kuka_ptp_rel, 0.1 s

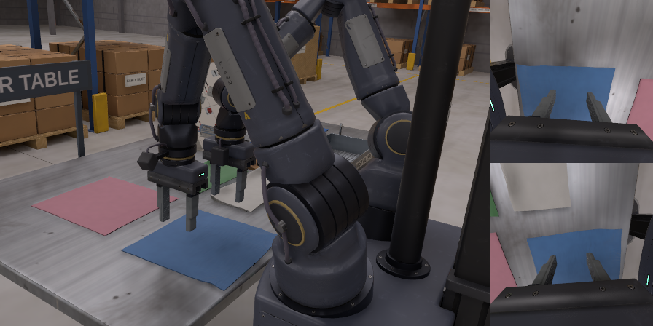R joints -23 35 8 114 -31 46 -37, 374 -45 87, 0 0 -100, -100 0 0, 55. L joints -17 27 0 120 -29 43 -50, 373 125 87, 0 0 -100, 100 0 0, 56. Torso joints 540. Base. Camera -159 743 491, 50 -80 -33, -84 -54 5

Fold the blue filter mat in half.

R: PTP_REL {A1 -0.09, A2 0.47, A3 -0.18, A4 0.09, A5 -0.24, A6 -0.52, A7 0.28}
L: PTP_REL {A1 0.01, A2 0.39, A3 -0.20, A4 0.28, A5 -0.27, A6 -0.66, A7 0.23}
